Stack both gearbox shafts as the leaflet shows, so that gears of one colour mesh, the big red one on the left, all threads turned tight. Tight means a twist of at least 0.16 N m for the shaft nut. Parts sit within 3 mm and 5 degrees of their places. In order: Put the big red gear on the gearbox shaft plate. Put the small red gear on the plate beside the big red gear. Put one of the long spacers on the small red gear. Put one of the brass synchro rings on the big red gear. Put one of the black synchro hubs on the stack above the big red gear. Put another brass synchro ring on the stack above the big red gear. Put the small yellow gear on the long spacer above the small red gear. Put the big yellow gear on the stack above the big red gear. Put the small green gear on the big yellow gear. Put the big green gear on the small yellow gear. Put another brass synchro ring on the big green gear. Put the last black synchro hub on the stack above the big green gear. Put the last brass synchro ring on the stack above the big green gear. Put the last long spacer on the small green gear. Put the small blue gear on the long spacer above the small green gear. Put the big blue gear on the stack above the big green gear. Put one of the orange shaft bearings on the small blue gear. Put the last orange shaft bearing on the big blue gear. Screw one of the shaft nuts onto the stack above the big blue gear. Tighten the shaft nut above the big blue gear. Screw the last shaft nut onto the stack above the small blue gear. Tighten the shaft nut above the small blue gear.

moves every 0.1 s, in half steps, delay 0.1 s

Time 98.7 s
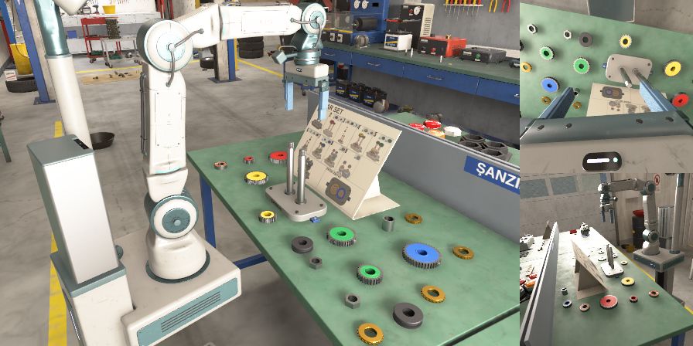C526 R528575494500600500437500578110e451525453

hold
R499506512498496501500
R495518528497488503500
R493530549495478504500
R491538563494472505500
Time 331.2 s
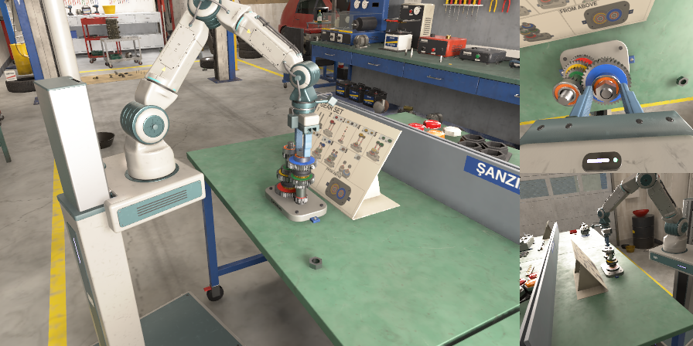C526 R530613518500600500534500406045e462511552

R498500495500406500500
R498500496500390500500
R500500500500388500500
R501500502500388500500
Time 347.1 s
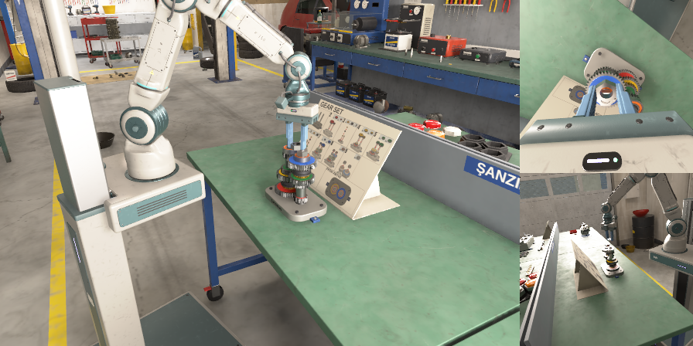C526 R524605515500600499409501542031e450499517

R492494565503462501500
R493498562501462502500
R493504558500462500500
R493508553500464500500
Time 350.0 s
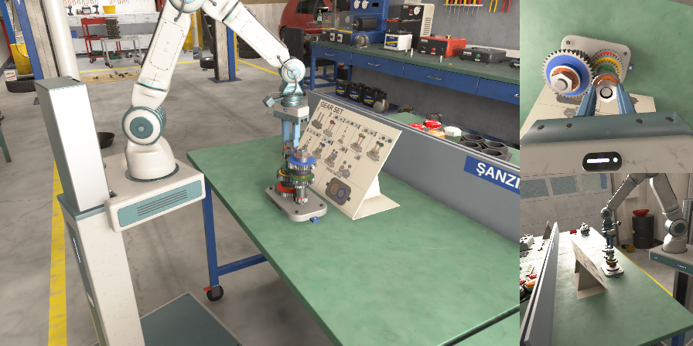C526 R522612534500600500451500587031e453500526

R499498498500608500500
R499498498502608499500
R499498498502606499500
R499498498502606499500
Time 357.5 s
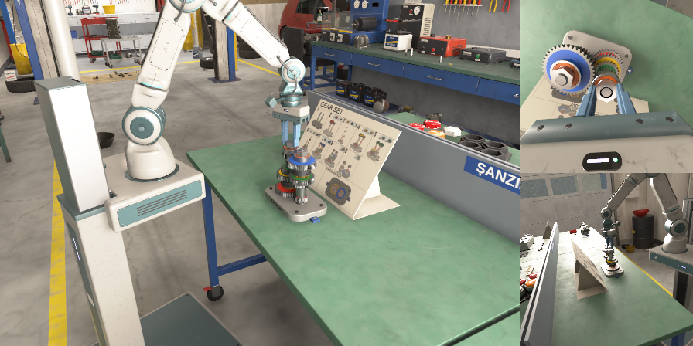C526 R522612534500600500441500581031e453500528

R500500500502614499500
R500500500502612499500
R500500500502612499500
R500500500502612499500
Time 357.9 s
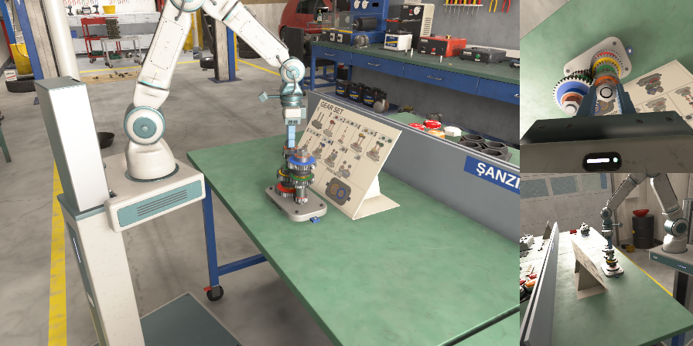C526 R522612534500600500518500598031e452500532

R502500499502614499500
R502500499502614499500e499500512
R502500499501612497500
R501500497501612497500
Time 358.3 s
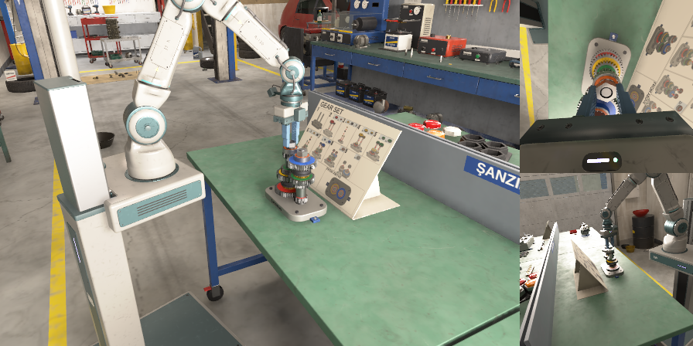C526 R522612534499600500584500555031e452501535

R501500497501614497500
R501500497499614498500
R499500498499612498500
R499500498499612498500
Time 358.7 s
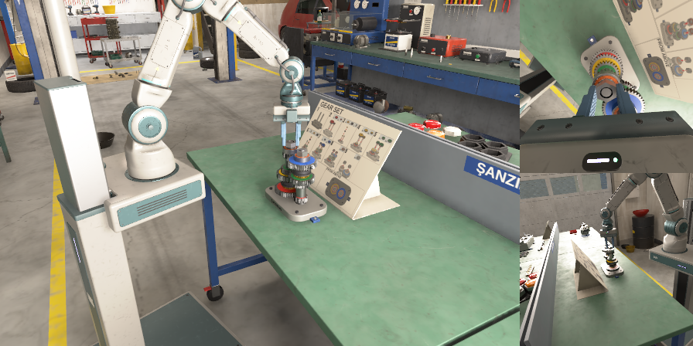C526 R522612534499600500598501478031e452502540

R499500498499612498500
R501500497499610498500
R501500497499578498500
hold
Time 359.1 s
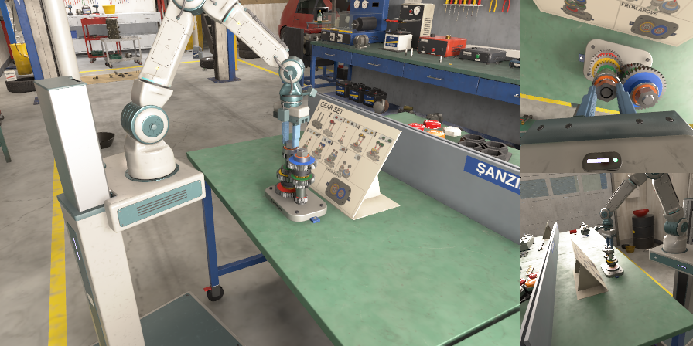C526 R522612534500600500554501416031e452503545

hold
R501500497499500498500
R501500497499500498514
hold
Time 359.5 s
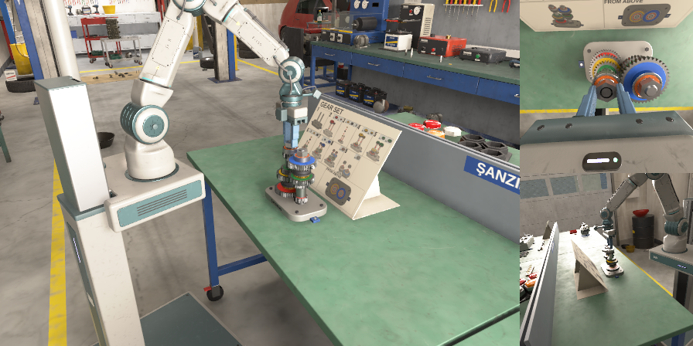C526 R522612534500600501548501412031e451503545

hold
hold
R499500503500496500500
R498500501500464500500
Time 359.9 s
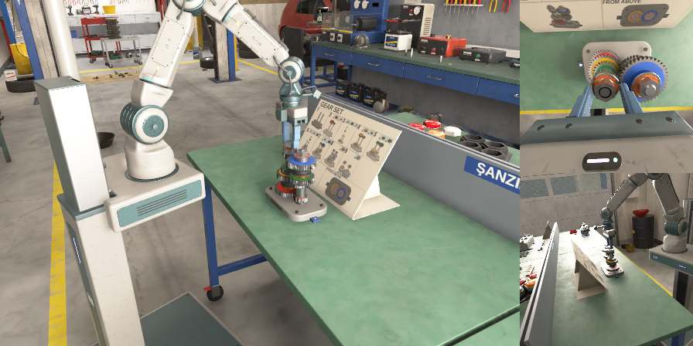C526 R522612534500600500548500412045e451503545

R500500500500420500500
R500500500500394500500
R500500500500388500500
R500500500500388500500
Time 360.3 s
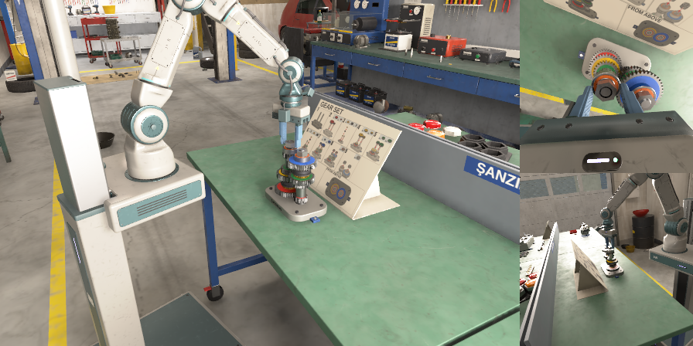C526 R522612534500600500587500451045e452502540

R500500500500388500500
R500498500500386500500
R500498500500386500500
R500500500500388500500
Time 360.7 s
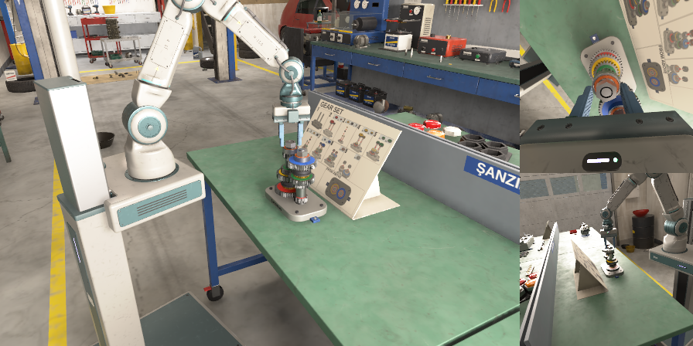C526 R522612534500600500595500530045e452501535

R500500500500388500500
R500500500499388498500
R500500500499388498500
R500500500498388501500
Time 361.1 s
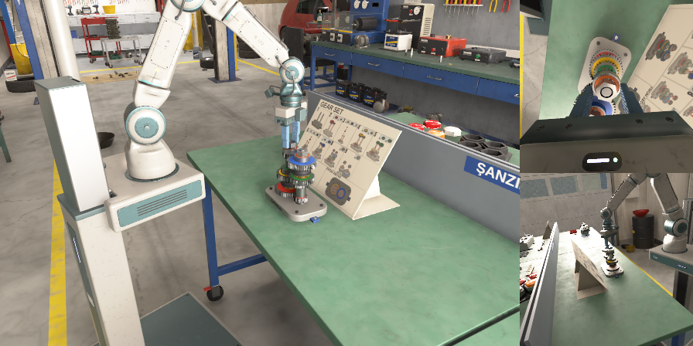C526 R522612534501600500545499589045e452500531

R500500500498386501500
R500500500500386500500
R500500500500388500500
R500500500500388500500
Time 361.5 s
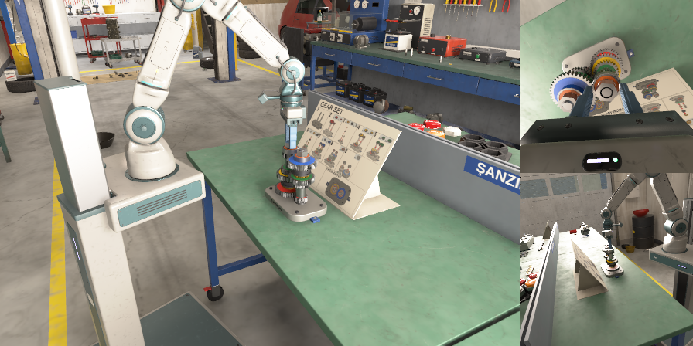C526 R522612534500600500466500594045e453500527

R501500502500388500500
R500500500500388500500
R500500500499388498500
R500500500499386498500
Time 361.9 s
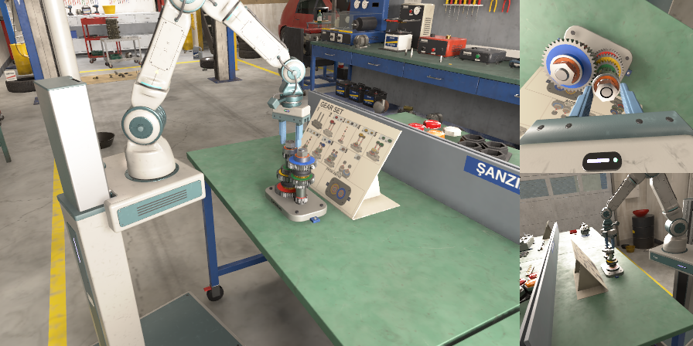C526 R522612534500600500409500542045e453500524

R500498500500386500500
R500500500500388500500
R500500500500388500500
R500500500499388498500
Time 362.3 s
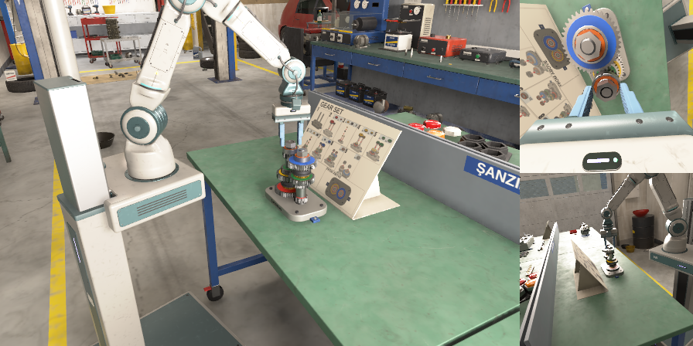C526 R522612534500600500407500463045e454500520

R500498500499390498500
R500500500500424500500
R500500500500466500500
hold
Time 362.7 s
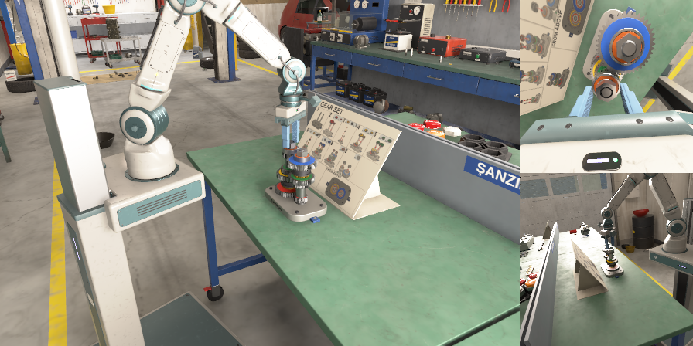C526 R522612534500600500447500415045e454501517

hold
R500500500500502500479
hold
R500500500500500500500
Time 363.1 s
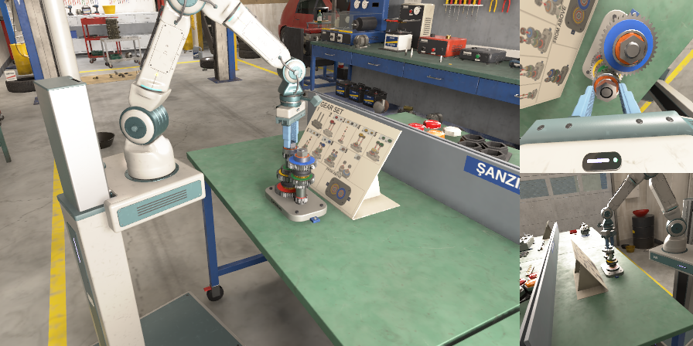C526 R522612534500600500448500415031e454501517

hold
R500500500500502500492
R500500500500536500500
R500500500500580500500
R500500500500606500500
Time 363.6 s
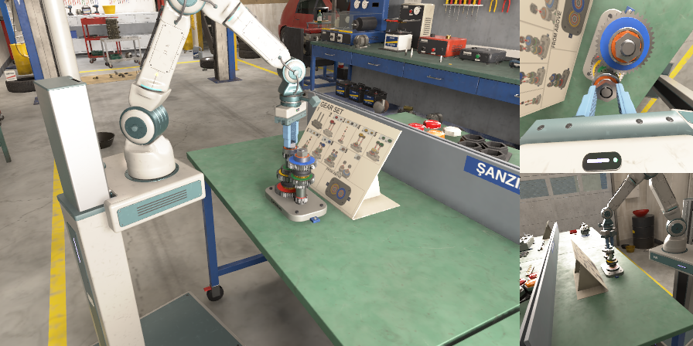C526 R522612534500600500428500431031e454500518

R500500500501612502500
R500500500501612502500
R500500500501612502500
R500502500501614502500
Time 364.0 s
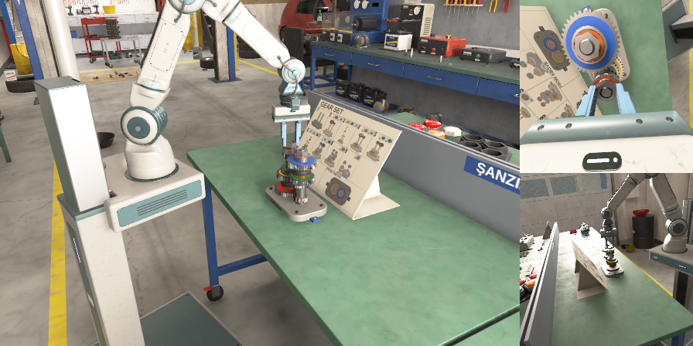C526 R522612534500600500400500504031e453500523

R500502500502614499500
R500502500502612499500
R500502500503612501500
R500502500503614501500
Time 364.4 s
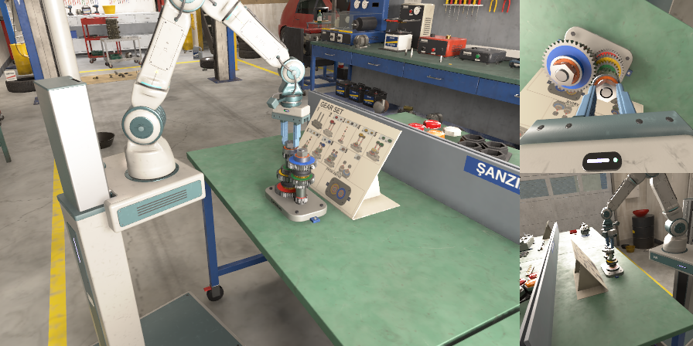C526 R522612534500600500433500575031e453500527

R500502500502614499500
R500502500502612499500
R502502499502612499500e500502511
R502502499502614499500
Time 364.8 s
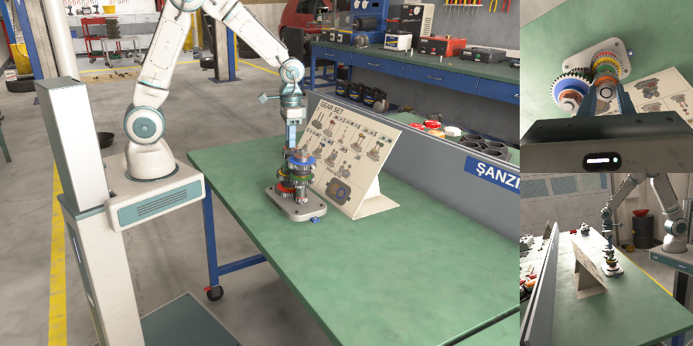C526 R522612534500600500508500600031e452500530

R502502499502614499500
R502502499502612499500
R502502499502612499500
R502502499502614499500
